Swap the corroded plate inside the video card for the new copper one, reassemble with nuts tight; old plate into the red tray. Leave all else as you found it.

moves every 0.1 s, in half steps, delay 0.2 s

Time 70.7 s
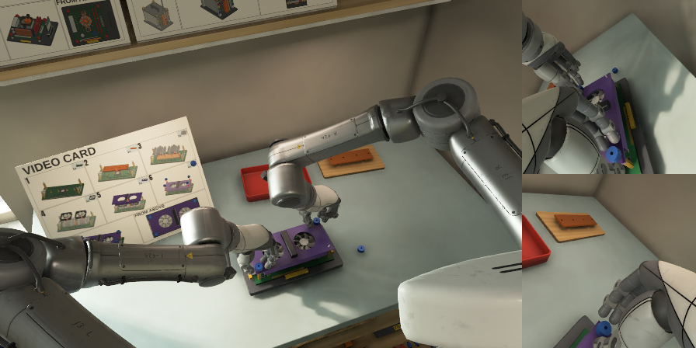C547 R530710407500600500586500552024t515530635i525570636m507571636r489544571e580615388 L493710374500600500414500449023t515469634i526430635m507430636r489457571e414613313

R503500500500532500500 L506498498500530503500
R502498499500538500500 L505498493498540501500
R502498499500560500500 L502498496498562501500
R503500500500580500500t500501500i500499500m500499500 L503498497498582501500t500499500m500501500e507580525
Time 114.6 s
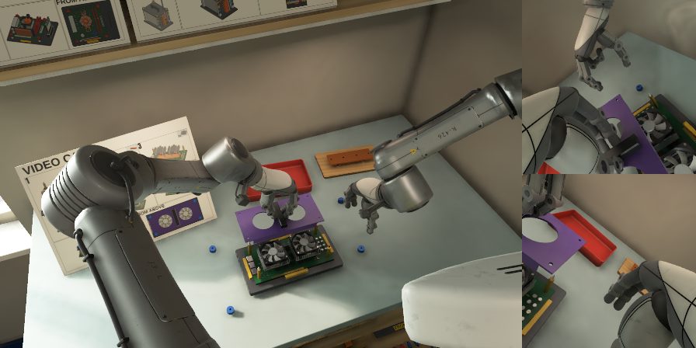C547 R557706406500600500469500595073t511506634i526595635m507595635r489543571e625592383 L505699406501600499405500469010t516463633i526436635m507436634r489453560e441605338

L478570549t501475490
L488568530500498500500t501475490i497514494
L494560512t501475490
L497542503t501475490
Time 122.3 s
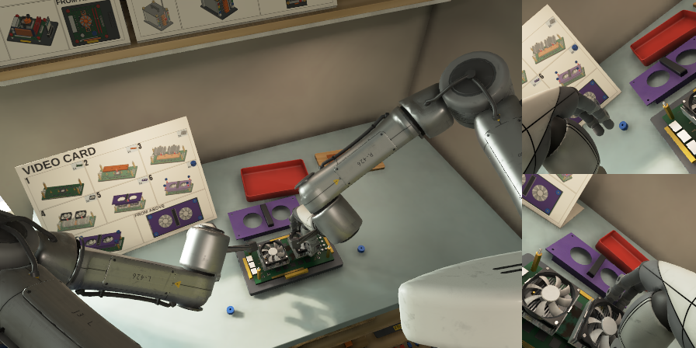C547 R521712393500600500469500595057t513514634i526586636m506588635r489547560e589602387 L467706376500600500531499405073t511494634i526404635m507404635r489456571e415603311

R545426533t501523496 L561494518e527526545
R564458551t501523496 L586492523e550514568
R577498564t501523496 L600492527e562506576
R580528567t501523496 L602496531e570506577
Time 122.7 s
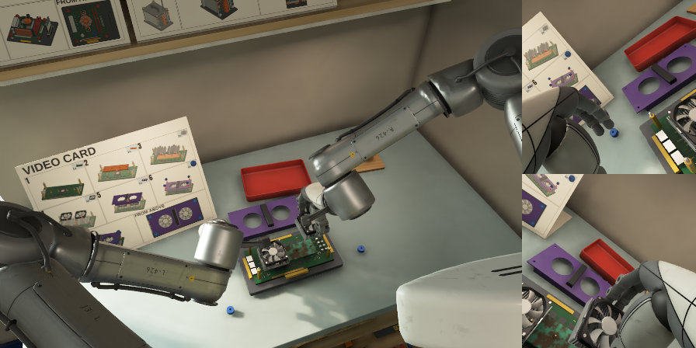C547 R527698399500600500468500595057t513514634i527586636m507588635r489547560e598591385 L475705378501600499532499405073t511494634i526404635m507404635r489456571e418605315

R575548560t501523496 L598500529e575508573
R566562552t501523496 L580506523e566514560
R557570544t501522496 L560512513e551518544
R541570531501502502500t501522496 L532508508
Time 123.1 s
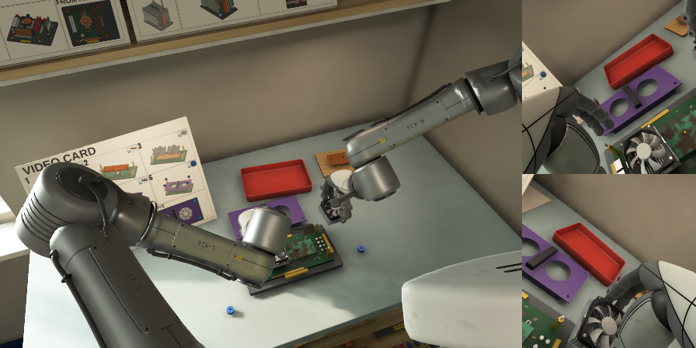C547 R544706413500600500468501595057t513514634i527586636m507588635r489547560e613594386 L497705385500600499532499405073t511494634i526404635m507404635r489456571e432606332

R525564518t501523496 L508502501
R509546505t501523497
R502528499t501517498i498490499m500493499e485524507
R497512497t500506500i499496500m500498500e485512504
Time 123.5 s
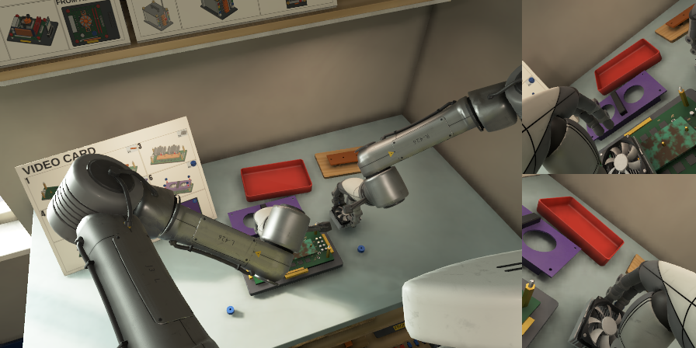C547 R552722420500600499469501595057t513514634i527586636m507588635r489547560e619605388 L503707387500600499532499405073t511494634i526404635m507404635r489456571e439608338

R499504498t500499500i500501500m500501500
hold
R500498497i500501500m500501500
Rt500500499i500501500m500501500
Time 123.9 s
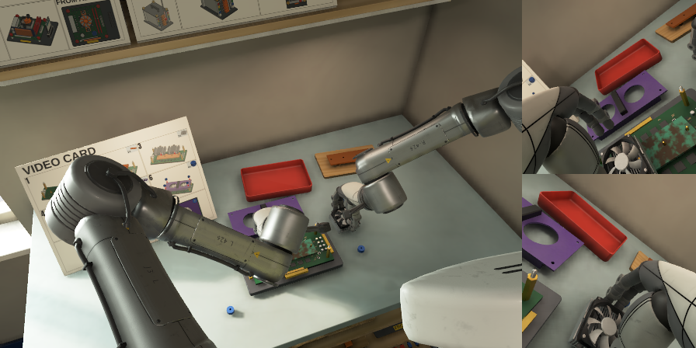C547 R552725420499600500469500595059t512512634i527587636m507589635r489547560e617608389 L503707387500600500531499405073t511494634i526404635m507404635r489456571e439609338

Rt500498500i500503500m500503500
Rt499494500i499508500m500507500r500499503
Rt499494501m500508500r500499506 L500498497
Rt499496500m500504500r500499506
Rt500499500i499501500m500500499r500499506
Rm500498500r500498505
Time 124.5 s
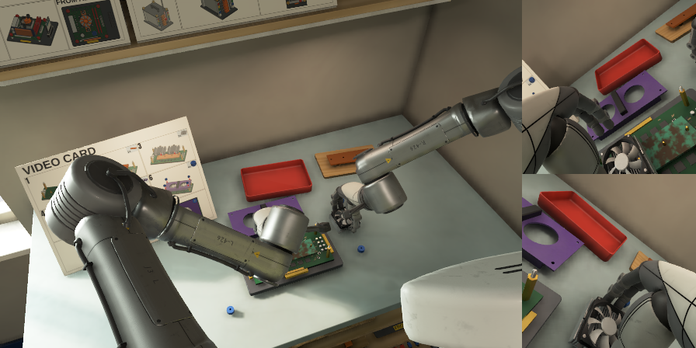C547 R552725420499600500469500595073t511507634i526595636m507596635r489546563e617608389 L503707387500600500531499405073t511494634i526404635m507404635r489456571e439609338

Ri500499500m500499500
Rr500499502 L497498497
hold
hold
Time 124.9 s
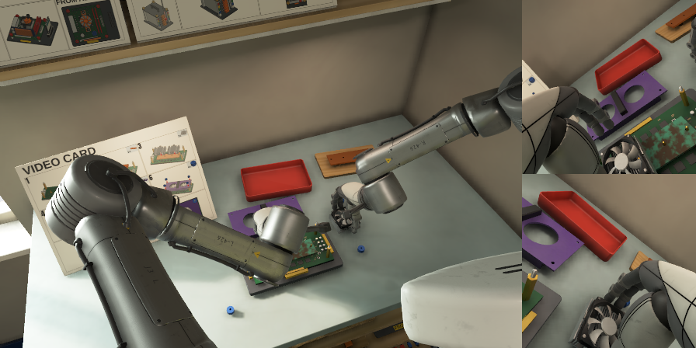C547 R552725420499600500469500595074t511506634i525596636m507596635r489544570e617608389 L503707387500600500531499405073t511494634i526404635m507404635r489456571e439609338

hold
R497484497 L500512497
R497468497 L500526497
R500460497 L499528498
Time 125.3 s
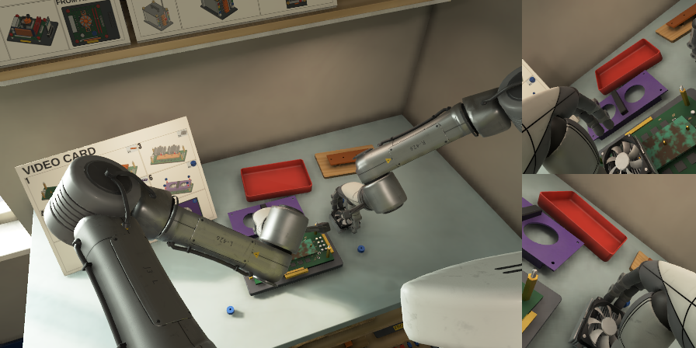C547 R552725420499600500469500595074t511506634i526595636m507596635r489543571e617608389 L502707387500600500531499405073t511494634i526404635m507404635r489456571e439609337

R500460497 L500526497
R500460497 L500524497
R500462497 L500522497t501497500i500502500m500502500
R499464498 L500516497t501494500i500505500m500505500e504510505
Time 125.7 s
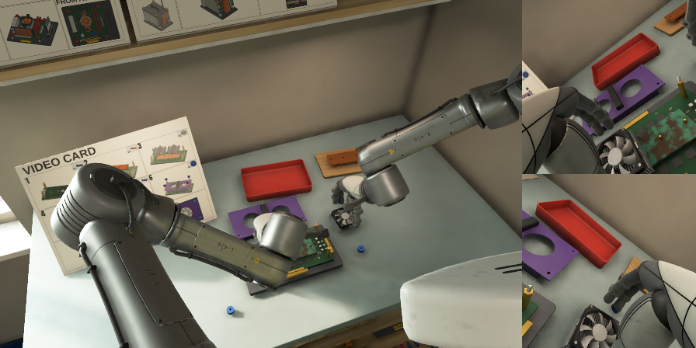C547 R552717420499600500469500595074t511506634i526595636m507596635r489543571e619603388 L502713387500600499531499405073t511494634i526404635m507404635r489456571e439614339

R499468498499500498500 L500508497t501494500i500505500
R500478497 Lt501495500i500505500m500505500
L499500498t501495500i500505500m500499500
Li500505500m500499500
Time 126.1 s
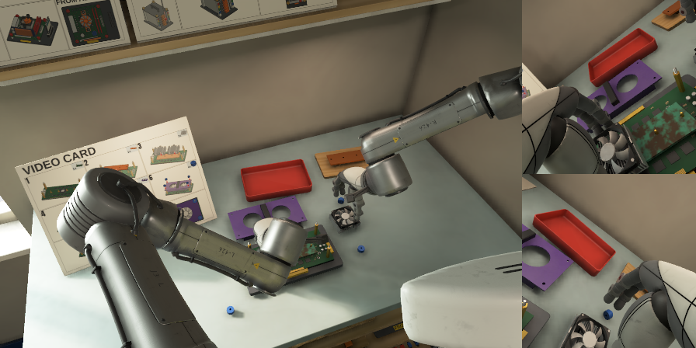C547 R552710420500600500469500595074t511506634i526595636m507596635r489543571e620597386 L503717387500600499531499405065t512489634i526409635m507407635r489456571e440617340

Lt500501500i500501500
Lt500492500i500503500m500505500r500500499
Lt501484498i499507499m500509499r500500497
Lt502477497i499511499m500511498
Lt501478497r500500497
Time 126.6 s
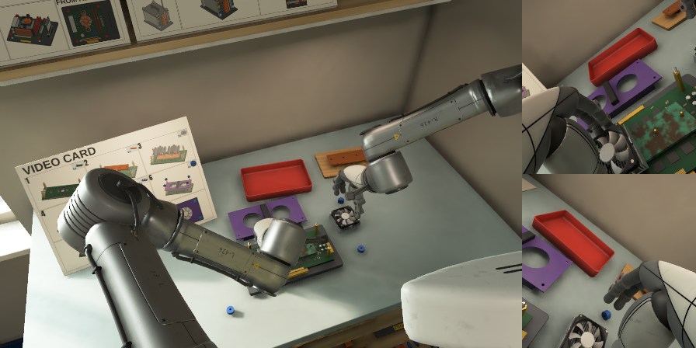C547 R552709420500600499469501595074t511506634i526595636m507596635r489543571e620596386 L502717387500600499531499405061t512487634i526412635m507409635r489456571e440617339

L500498497t501477497i499512499m500512498r500500497
Lt501478497i498513499m500509499r500500497
Lt501478497r500500497
L500492497t501478497r500499497
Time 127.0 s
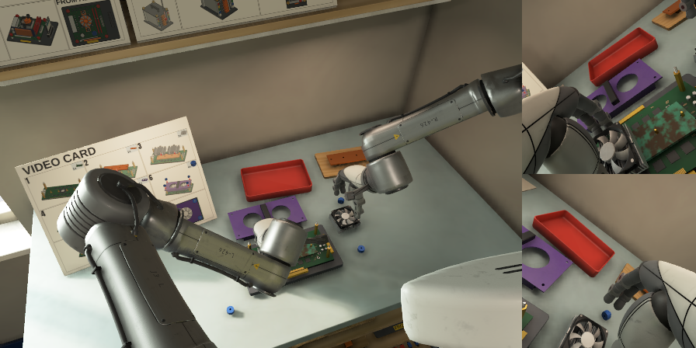C547 R552709420500600499469501595074t511506634i526595636m507596635r489543571e620596386 L502717387500600500532499405057t513485634i526412635m506411635r489456566e440617339

L500486497t501478497r500499497
L500482497t501478496r500499497
L500482497t501478496
L500486497t501478496r500499498
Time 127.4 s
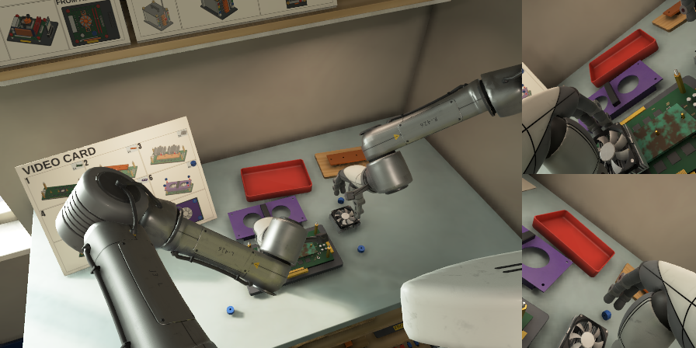C547 R552709420500600499469501595074t511506634i526595636m507596635r489543571e620596386 L502715387500600500532499405057t513485634i526412636m506411635r489455563e439616339

Lt501478496
Lt501478496r500498499
Lt501478496
Lt501478496
Rt500499500i499503500m500494499 Lt500478496m501509498
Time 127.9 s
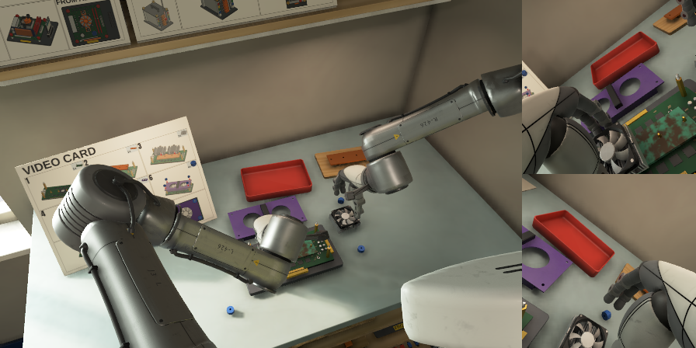C547 R552709420500600499469501595074t511506634i526595636m507596635r489543571e620596386 L502714387500600499531499405057t513485634i526412636m506411635r489453560e439614339

Rt499494501i496508501m499476490 Lt500478496
Rt498488500i493513499m499456467 Lt500478496
Rt498487499i493512498m500461452 Lt500478496
Rt499491498i495508498m501479459 Lt500478496
Ri497504499 Lt500478496
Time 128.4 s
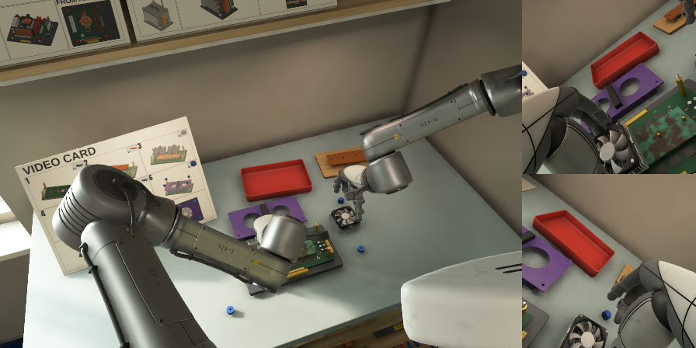C547 R552709420500600499469501595070t510496634i520606636m505558612r489543571e620596386 L502714387500600500531499405057t513485634i526412636m506411635r489453560e439614339

Rm500499493 Lt500478497m501509499
Rt500499500m500500498 Lt500478497
Lt500478496
Lt500478496
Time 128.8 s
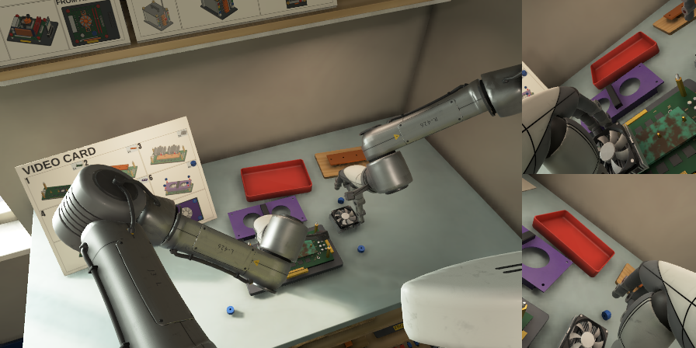C547 R552709420500600499469501595073t509490633i516612634m506547581r489543571e620596386 L502714387500600500531499405057t513485634i526412636m506411635r489453560e439614339

Lt500478496
Lt500478496
Rt500503501i500495501 Lt500478496
R486492486t501507501i500492501 L499480498t500478496
R468482467t502510501i500490501 L496454498t500478496
R452468454t502511500i500490500e460480499 L477436490t500478496e480446475
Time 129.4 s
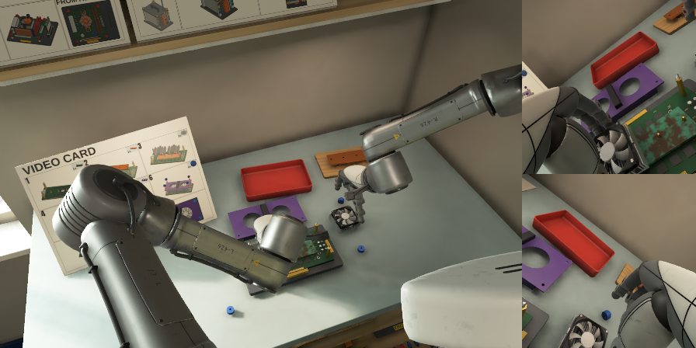C547 R552709419500600499469501595071t509491633i516609635m506547580r489543571e620596386 L502713387500600499531499405057t513485634i526412636m507411635r489453560e439614339

R445454444t502510500i500490499e452470495 L451428481t500478496e461436455
R438456439t502510497i500490495 L425450474t500478496e442458439
R434470438t502510494i500490493 L408490469t500478496e429492431
R438506442t503510491i500495495 L404526470t500478496e433520436
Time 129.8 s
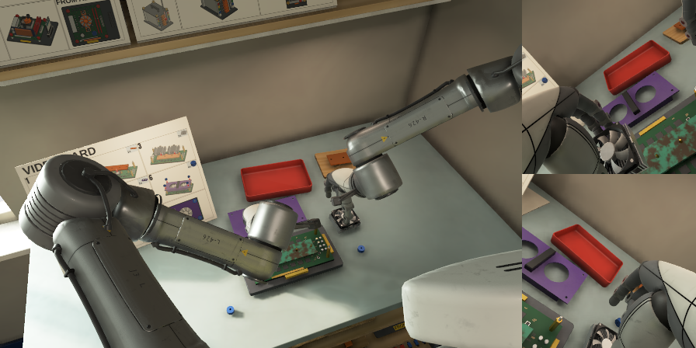C547 R541701409500600500469500595050t511505634i516595635m506547580r489543571e613591385 L495700385500600500531500405057t513485634i526412636m507411635r489453560e434604333

R447542450t501504495i500496495 L408546472t500478496e439534441
R464558462t501503495i500496495 L415558474t500478496e446542446
R478552476t500501501i500497500m500500499 L423566475501500502500t500478496e455548454
R491532486t500498502i499500500m501500500 L441566478t500478496e469552468
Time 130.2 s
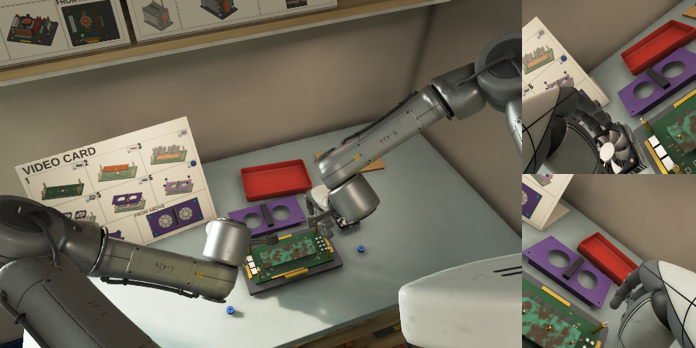C547 R528705398500600499469501595035t514516626i516586627m506547580r489543571e599593386 L474707378501600500531499405057t513485634i526412636m507411635r489453560e419606318

Rt500501499i500500499 L459562484t500478496e479548481
Rt500504500i501496499m500500499 L477548490t500478496e492540493
Rt500500499i500500499m499500500 L493530495t500480497i498512498m501509498e500528503
Rt500501500i500499500 L502516499t500491499i499505499m500504499e502518506
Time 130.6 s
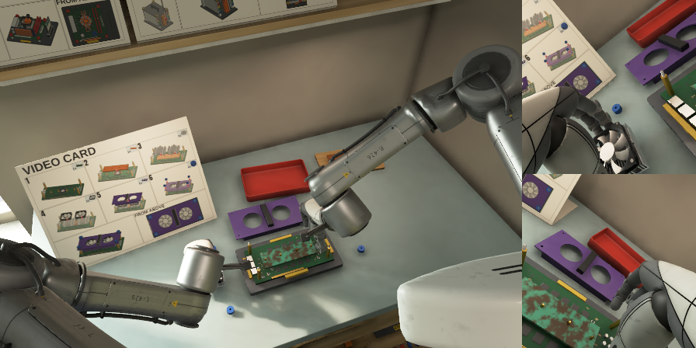C547 R526711395500600499469501595034t514515626i516584626m507547580r489543571e594599387 L463720375500600500531500405057t513485634i526412636m507411635r489453560e412616310

Rt500506498i500494498m500500499r500500498 L503506500t500501500i500499500m500499500e501508504
Rt500499500i500501500m500500499r500500499 Le501500504
Rt500498499m500500501r500500501 Li500499500m500499500
Rt500497498i500504500m500500501 Lt500500499i500499500m500499500
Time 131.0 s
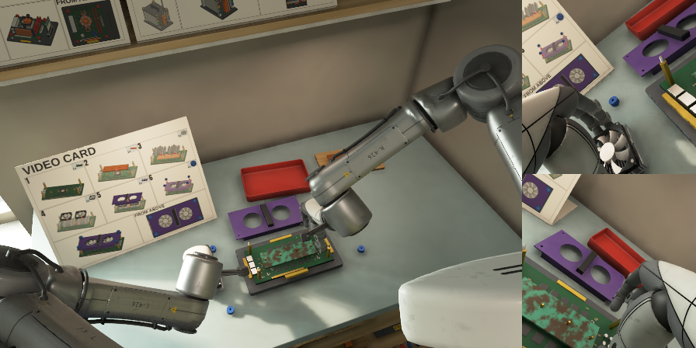C547 R526711395500600499469501595027t514520625i517579624m506547579r489543570e594599387 L462725374500600500531500405060t512487634i527411635m506410635r489453560e411620310

Rt500500498 Lt500501500i500498500m500498500
Lt499506500i500494500m500494500r500501502
Lt499508500i499493500m500493500r500502505
Lt499505500i499496500m500496500r500501506
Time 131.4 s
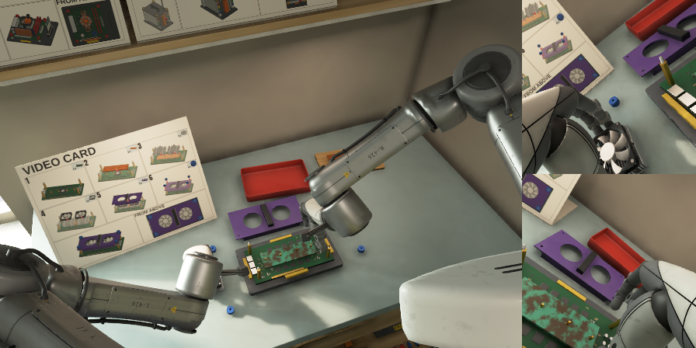C547 R526711395500600499469501595031t514518623i517583624m506547580r489543572e593599387 L462725374500600500531500405063t512488634i527409635m506408635r489453560e411620310

Lm501500500r500501506
Li500501500m500502500r500501505
Lr500502504
Lr500501503
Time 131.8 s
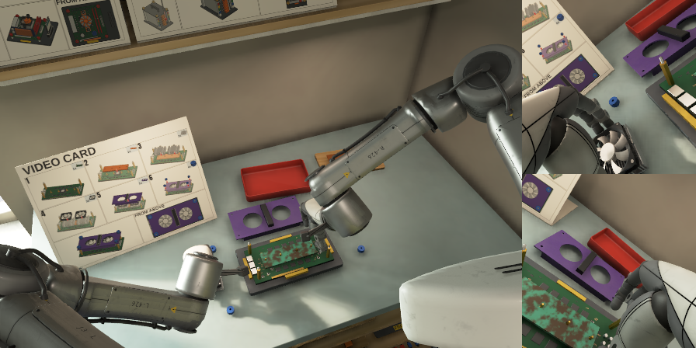C547 R526711395500600499469501595031t514518623i517583624m506547580r489543572e593599387 L462725374500600500531500405075t511494634i526404635m507403635r489455567e411620310

R504500499 L504498499
hold
hold
R502514499 L503482497
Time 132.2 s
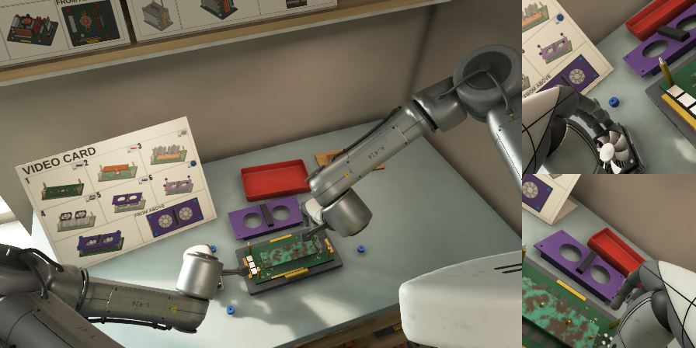C547 R526711396500600499469501595031t514518623i517583624m506547580r489543572e594599387 L462725375500600500531500405074t511494634i526404635m506404635r489456571e411620310

R502530499 L503466497
R503534497 L502462499
R503532497 L502462499
R502530499 L502460499
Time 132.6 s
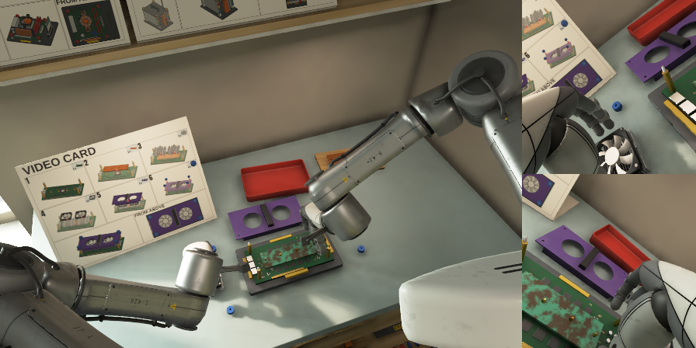C547 R526716396500600499469501595031t514518623i517583624m506547580r489543572e593602388 L462720374500600500531500405074t511494634i526404635m506404635r489456571e411618309

R502526499t500501499i500498499 L503462497e506468498
R503518497t501505499i500495499 L502462499
R503510497 L502466499
Ri501495500 L503478500
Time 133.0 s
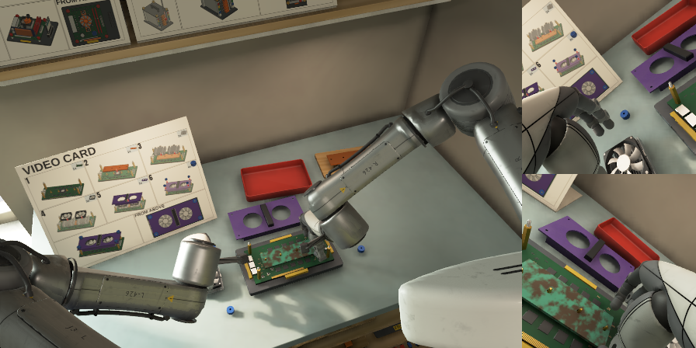C547 R526722396500600499469501595030t514519622i517582624m506547580r489543572e591608389 L462712374500600500531500405074t511494634i526404635m506404635r489456571e411611307

Ri500495500
Ri500495500 L502498499
Rt501503500i500501500
Rt501504500
Rt500501500i500499500
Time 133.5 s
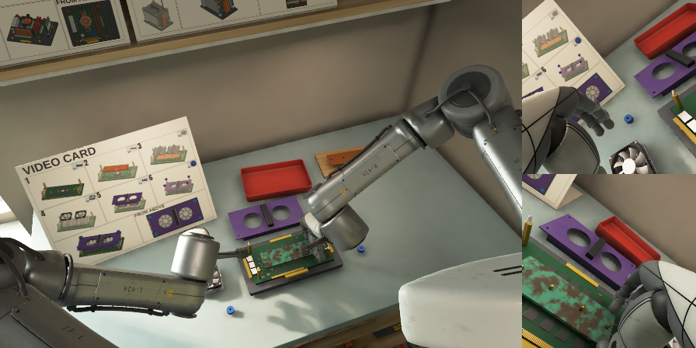C547 R526723396500600500469500595023t515523622i517576624m506547580r489543571e591609389 L462709375500600500531500405074t511494634i526404635m506404635r489456571e411608306

Rt500503499i501493498m500500499r500500499
Rt500503499m500500497r500500497
Rt500504499m500500496
Rt500505499i501493498r500500497
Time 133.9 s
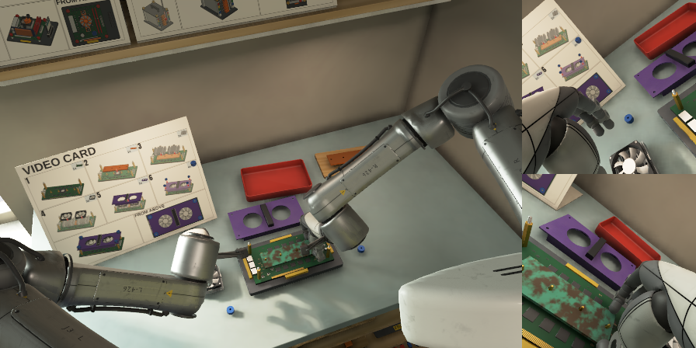C547 R526723396500600500469500595022t515524622i517576623m506547580r489543571e591609389 L462709375500600500531500405074t511494634i526404635m506404635r489456571e411608306

Rt500506499i501492498m500500497r500500497 L504498499500506500500t500498500i500502500m500502500
R502494499t500507499m500500497r500500497 L517498502500526500500t501494500i500505500m500505500
R502490499t500508499i501491498m500500497r500501497 L529498507498550501500
R502488499t501509498i502490497m500500497 L539496510500572503500t501495500i500505500m500505500e492502491
